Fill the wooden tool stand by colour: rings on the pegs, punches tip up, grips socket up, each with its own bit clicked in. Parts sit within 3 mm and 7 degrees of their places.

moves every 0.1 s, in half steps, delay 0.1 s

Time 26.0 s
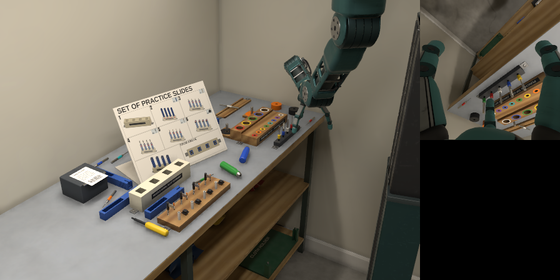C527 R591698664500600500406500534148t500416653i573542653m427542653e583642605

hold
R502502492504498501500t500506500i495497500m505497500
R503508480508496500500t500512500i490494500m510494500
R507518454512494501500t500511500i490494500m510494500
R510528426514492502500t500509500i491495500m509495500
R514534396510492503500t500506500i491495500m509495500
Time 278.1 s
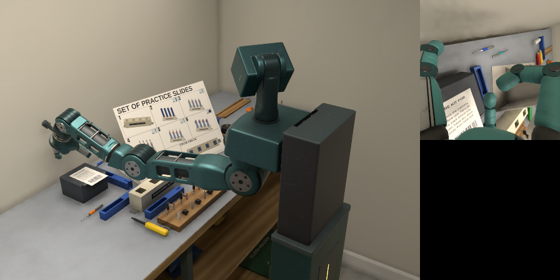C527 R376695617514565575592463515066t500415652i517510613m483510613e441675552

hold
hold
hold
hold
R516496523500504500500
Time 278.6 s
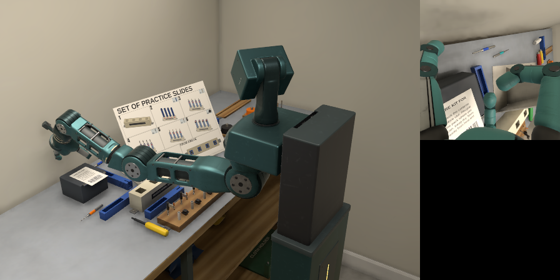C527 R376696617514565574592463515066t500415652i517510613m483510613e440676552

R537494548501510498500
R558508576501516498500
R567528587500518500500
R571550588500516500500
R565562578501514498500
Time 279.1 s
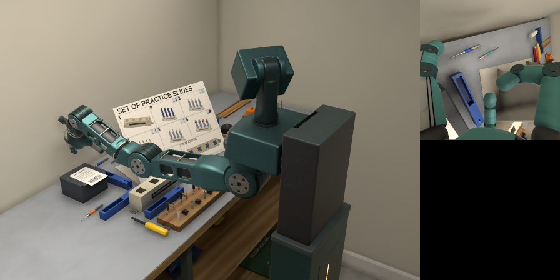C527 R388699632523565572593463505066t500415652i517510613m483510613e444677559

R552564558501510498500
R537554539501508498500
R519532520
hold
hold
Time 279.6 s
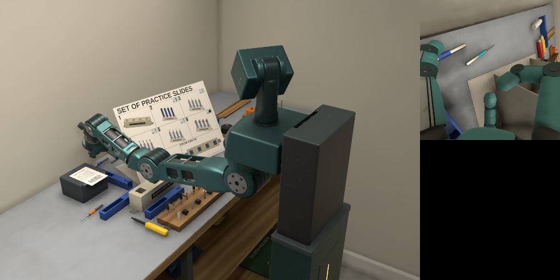C527 R399711644529565571592461498066t500415652i517510613m483510613e450685566

hold
hold
R500512500
R500526500
R500532500
R500528500
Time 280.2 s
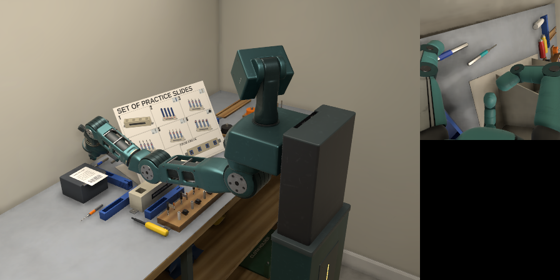C527 R398714643529565571592461498066t500415652i517510613m483510613e450687566

R500522500
R501514498
R511508491499500502500
R523502484498500501500
R528500483497500497500
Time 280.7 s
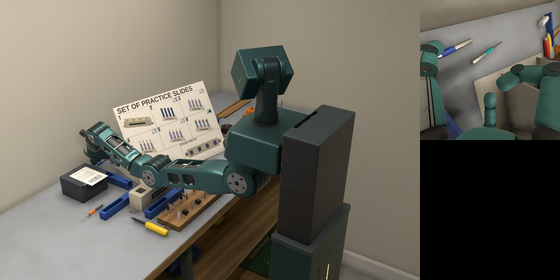C527 R400719642528565571592462498066t500415652i517510613m483510613e451691565

R522494487495502495500
R510486494
R500478500
R498472501498500499500
R498474499
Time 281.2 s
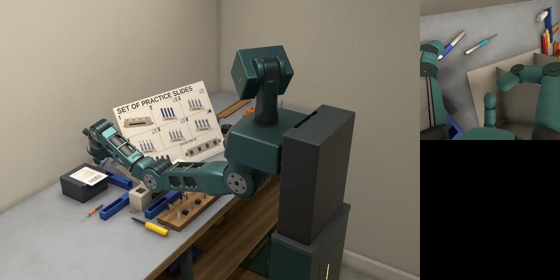C527 R403715640530566569592460499066t500415652i517510613m483510613e453694565

R500484500
R500494500
hold
hold
R516502517504504495500
R532502534507506491500
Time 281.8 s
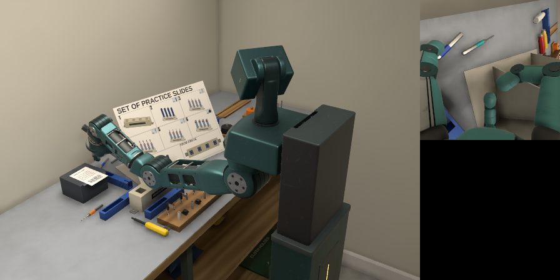C527 R403713640530567568592460499066t500415652i517510613m483510613e452692565

R540502544508508488500
R536502541507508490500
R524506527506504493500
R509512511
R500516500
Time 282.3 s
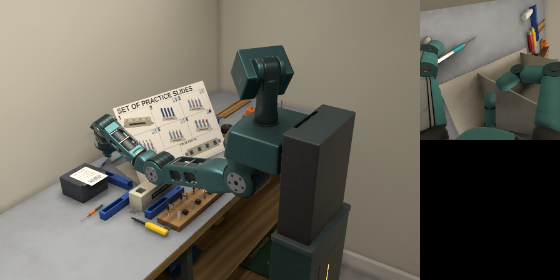C527 R411713649539560570588453491066t500415652i517510613m483510613e454690569

R498514499
R501514498
R498510499
R487504503
R475502508502502501500
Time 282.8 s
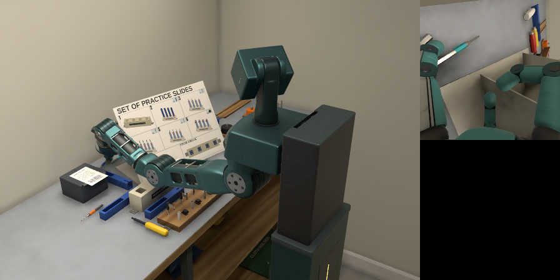C527 R411717649539560570588453492066t500416652i517510613m483510613e454693568

R473504507503498505500
R478506506506494510500t500499499
R483512502506498516500
R486512498503502519500
R492500498502502515500
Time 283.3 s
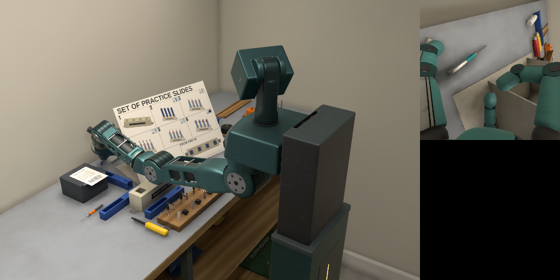C527 R406718651534559573591459491066t500415652i517510613m483510613e453690568

R500482500
R504474501
R502474501
R502484501
R500492500
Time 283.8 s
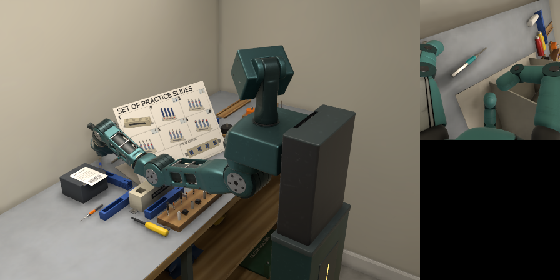C527 R405715650531561573593465490066t500415652i517510613m483510613e454692568

hold
hold
R518502497505510489500t500501500
R537502494510518478500
R546504490514522471500
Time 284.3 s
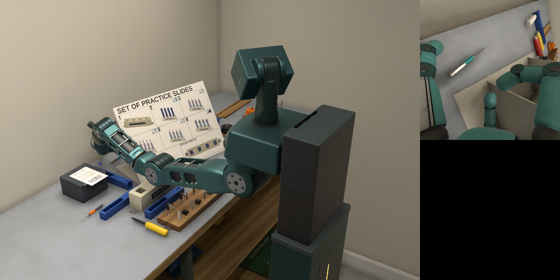C527 R406714650534559573592463488066t500415652i517510613m483510613e453691568

R548502491514522471500
R546504490514522471500
R544502491514520473500
R529504493509514482500
R511506497
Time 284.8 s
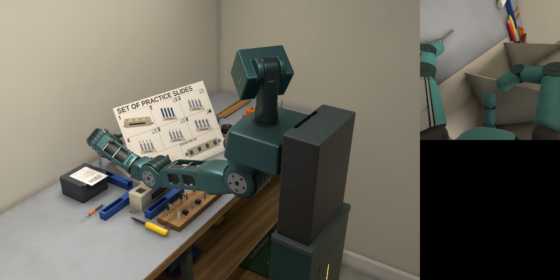C527 R418714648558541571578446468065t500416652i517510613m483510613e451692564

R500504500
R500504500
R500504500
R500504500499500502500
R494508507503500513500
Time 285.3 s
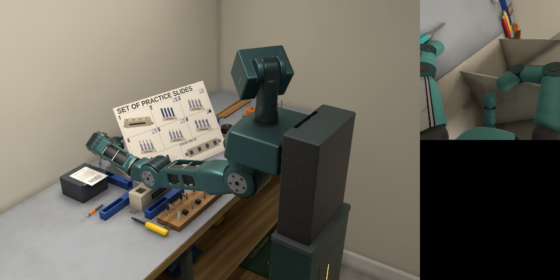C527 R420715648563536569573443463066t500416651i517510613m483510613e451691564

R488514513503502526500
R487518517499504535500
R487516515492504537500
R485516508494506536500
R482514503498508531500
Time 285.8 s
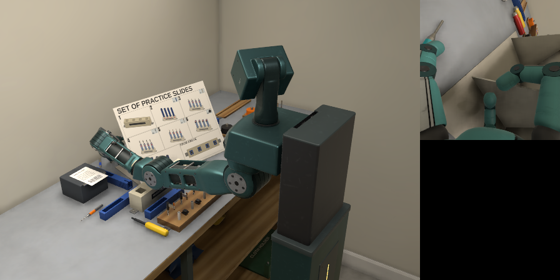C527 R418719650555549567583459461065t500416652i517510613m483510613e453693566

R490500499501506519500
R500484500
R504474499
R502474501
R500482500
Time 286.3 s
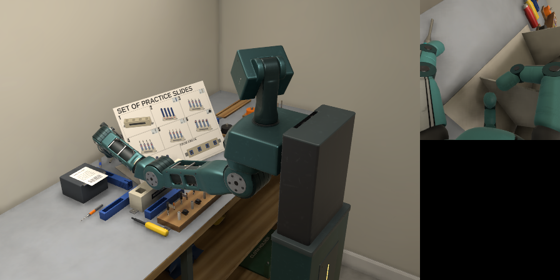C527 R416718651550557565586472458065t500416652i517510613m483510613e454693567

hold
hold
hold
R481478486503492490500
R462454471507482481500
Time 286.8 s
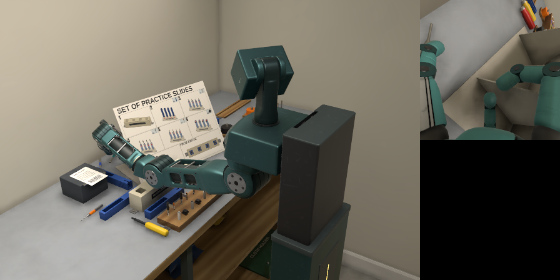C527 R416715650550557565586471459065t500416652i517510613m483510613e454692567

R444426453512474472500
R441410442515472467500
R441398436519470462500
R452396435520472458500
R467392439523474454500
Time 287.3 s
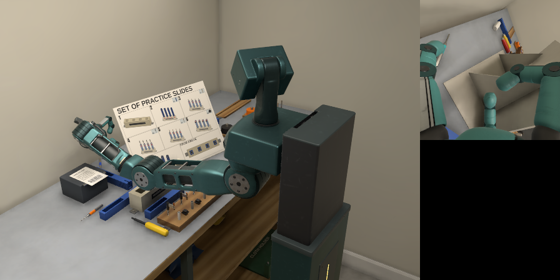C527 R402694638545534582583451474065t500416652i517510613m483510613e446688558

R484386446526478451500
R505384468530482452500
R524382496534488460500
R534388534538492475500
R537398562539494488500
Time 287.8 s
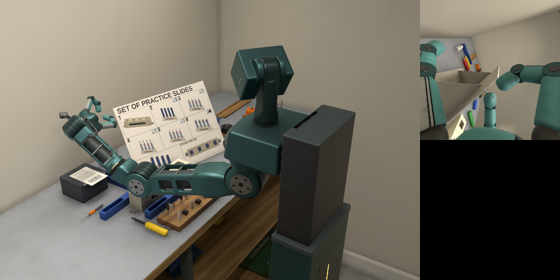C527 R400666629537500593566430473065t500416652i517510613m483510613e442689550

R531424569532496496500
R523450558525498501500
R511476534514500502500
R503492513
hold
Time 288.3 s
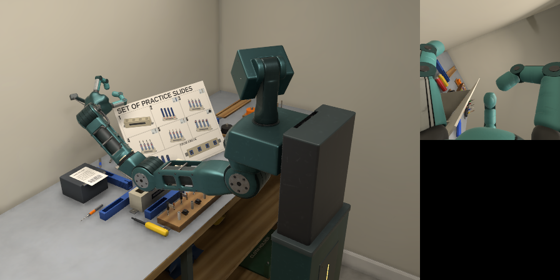C527 R407648643535475590564436458065t500416652i517510613m483510613e446688557

hold
Rm500500501
Ri503502511m497502511
Ri518510531m482510531
Rt500500501i541524539m459524538
Ri549528526m451528526
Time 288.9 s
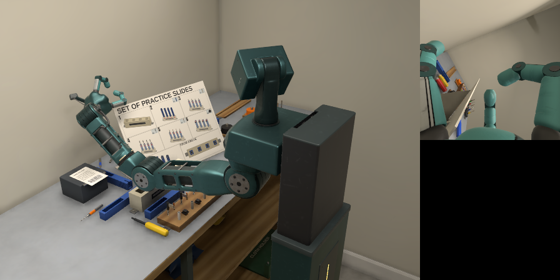C527 R407648643535475590564436458072t500416652i521512627m478513627e446688558

Ri535520509m466520509
Ri519511499m481511499
hold
Rt500499500
hold
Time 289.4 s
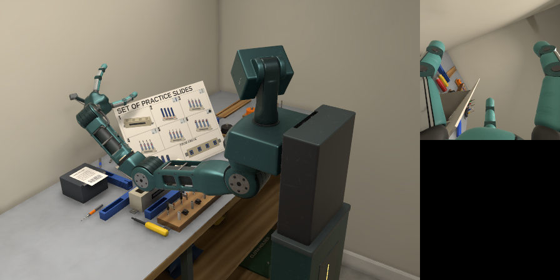C527 R407648643535475590564436458148t500416653i572541653m428542653e446688558

R500498500501500496500t500506500i498499500m502499500
R491492493501498482500t500513500i493496500m507496500
R481484486501494465500i490494500m510494500
R469478479500490448500t500509499i491495499m510494499
R461478475499488435500t500506500i491495500m509495500
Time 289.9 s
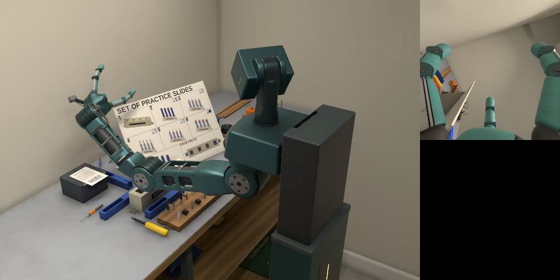C527 R405646642530471591556429459133t500427653i565538653m434538653e446688557

R456482473499488429500t500505500i491495500m510494500
R454486473499486429500t500505500i490494500m511494500
R456492473499486429500t500505500i491495500m510494500
R458498472497486429500t500507500i490494500m510494500
R460504470497486429500t500508500i490494500m510494500
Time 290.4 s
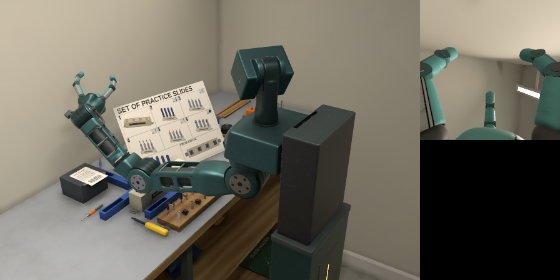C527 R393642635498463593510407463104t500436653i551530653m450529652e443687553

R464508471495486428500t500508500i490494500m510494498
R472516474495488428500t500508500i490494495m510494493
R478518473495488428500t500508500i490494490m510494489
R486522475495490428500t500509500i490494486m511494487
R493522479497490429500t500512494i490494489m510494491
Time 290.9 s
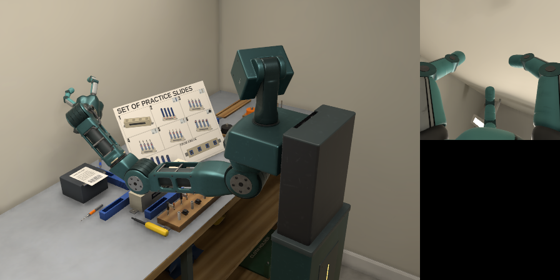C527 R384646628467478592456417465070t500448653i535520648m466519646e442686550

R494524486501490428500t500512490i491495494m509495495
R492526492505488429500t500511486i491495497m508495498
R485530496507486429500t500512489i494497499
R477534500509482430500t500509494i495497499m505497500
R471542500509480430500t500507498i496498500m503498500
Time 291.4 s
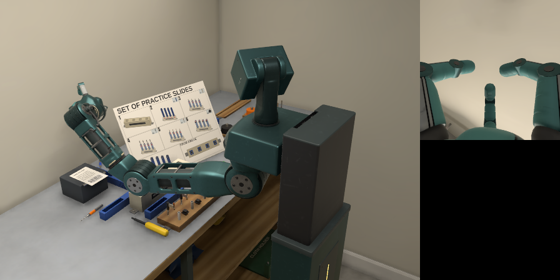C527 R381652625452503588419459458037t500467638i521512637m480512636e441686548

R469546498509478432500t500505500
R468552495507476431500t500505500
R472554496507476431500t500506500
R476558497509476432500t500503498i497498498m503498498
R480558499508476434500t500505497i492495495m508495495
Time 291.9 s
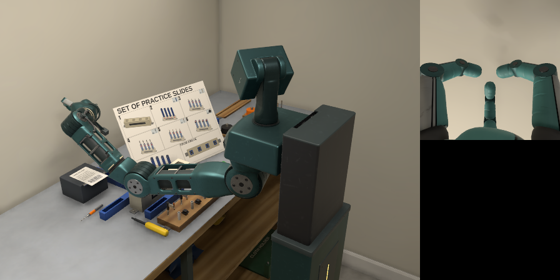C527 R373665624446530579421514440025t500478637i517510637m483510636e441688548

R485560500506476433500t500501499i499499499m501499499
R491560502507476431500t500500502i503502502m497502502
R496562505509476432500t500499502
R500560508509478432500
R507560512509478432500
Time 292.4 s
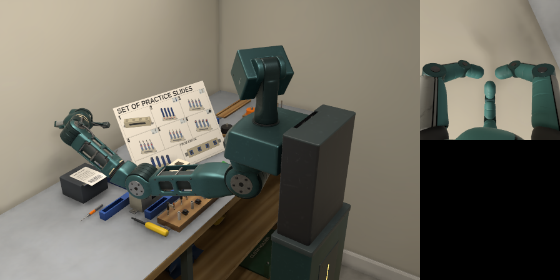C527 R370680624455553571453553430020t500480636i516509636m485509635e442690549

R514558518509478432500
R521562531509478432500
R526564542509480432500
R541570561504484441500
R555572578498492454500
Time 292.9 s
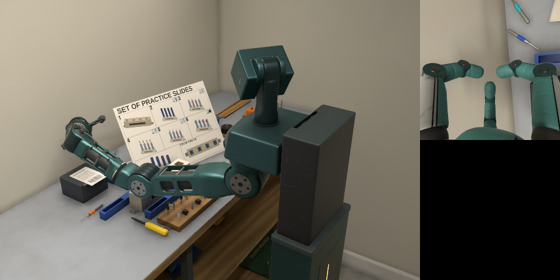C527 R375698630482570570512572431023t500480636i517510637m483510636e444691552

R566570591491502479500
R570560592487512503500
R563546580486520519500
R549530561489520526500
R528512535493514519500
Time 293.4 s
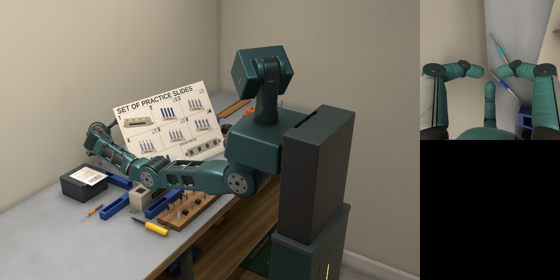C527 R391714651495577564519564425023t500480636i517510637m483510636e451691564

hold
hold
hold
hold
hold
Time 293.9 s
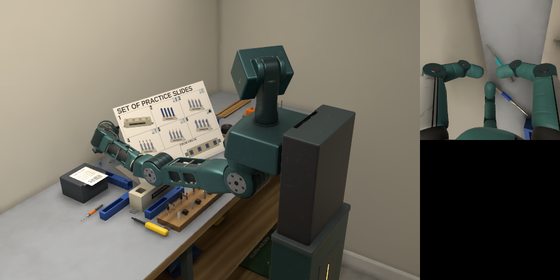C527 R394716655493578562509562422023t500480636i517510637m483510636e453690567

Rt500502507i492495502m508495502
hold
Ri492495502m508495502
Rt500500503i492495501m508495501
Ri494497502m506497502
Ri497498503m503498503
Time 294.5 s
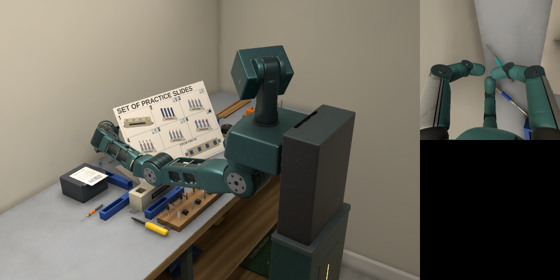C527 R394716655493578562509562422008t500482644i508505640m492505639e453690567

Rt500499501i500500504m500500504
Rt500499501i502501505m498501505
Rt500499501i503502505m497502505
Rt500499501i504502505m496502505
Rt500499502i504502505m496502505
Rt500498503i503502504m497502504
R500502500t500499501
R501506498t500498502
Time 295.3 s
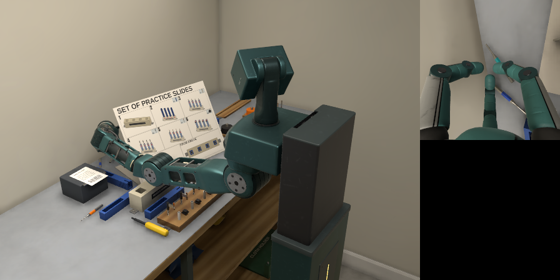C527 R394716655493578562509562422017t500479648i513508652m487507652e453690567

R501510498t500497502
R501512498t500496503
R500512500t500496503
R500512500t500497502
R500512500
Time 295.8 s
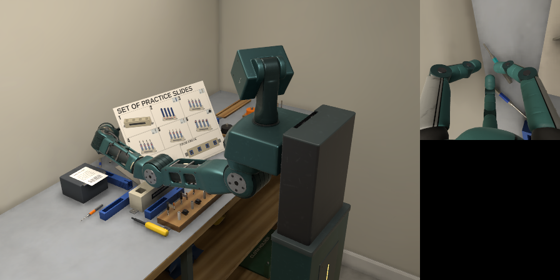C527 R394718655493578562509562422022t500474652i514508653m486508653e453691567

R500512500
R500512500
R500512500
R500512500
R500512500
